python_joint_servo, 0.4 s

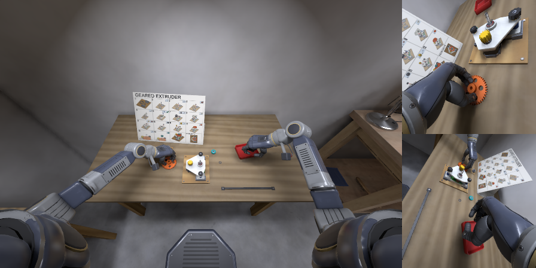R joints 59 41 -60 80 70 -86 -67, 480 -252 128, 0 0 -100, 34 94 0, 7, tips 18 31 106, 18 63 107, 6 44 74, -10 40 66, -21 39 60. L joints 59 49 -98 75 72 -41 -36, 504 182 23, 0 0 -100, -65 76 0, 26, tips 14 -25 125, 23 -66 125, 6 -65 125, -10 -43 56, -22 -42 51. Torso joints 716. Base. Head 0 50. Camera 111 0 733, 64 0 -77, 0 -100 0
right.servo_j([1.036, 0.716, -1.056, 1.396, 1.217, -1.503, -1.168])
right.gripper.move(0.007)
right.move_thumb(0.018, 0.031, 0.106)
right.move_index(0.018, 0.063, 0.107)
right.move_middle(0.006, 0.044, 0.074)
right.move_ring(-0.010, 0.040, 0.066)
right.move_little(-0.021, 0.039, 0.060)
left.servo_j([1.028, 0.852, -1.718, 1.313, 1.256, -0.722, -0.627])
left.gripper.move(0.026)
left.move_thumb(0.014, -0.025, 0.125)
left.move_index(0.023, -0.066, 0.125)
left.move_middle(0.006, -0.065, 0.125)
left.move_ring(-0.010, -0.043, 0.056)
left.move_little(-0.022, -0.042, 0.051)
torso.move(0.716)
base.move(0.000, 0.000, 0.000)
head.move(0.000, 0.873)

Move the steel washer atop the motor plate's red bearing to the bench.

right.gripper.move(0.008)
right.move_thumb(0.018, 0.030, 0.106)
right.move_index(0.018, 0.063, 0.108)
right.move_middle(0.006, 0.043, 0.074)
right.move_little(-0.021, 0.039, 0.059)
left.gripper.move(0.039)
left.move_thumb(0.015, -0.019, 0.125)
left.move_index(0.023, -0.073, 0.125)
left.move_middle(0.006, -0.074, 0.125)
left.move_ring(-0.010, -0.040, 0.064)
left.move_little(-0.022, -0.040, 0.056)
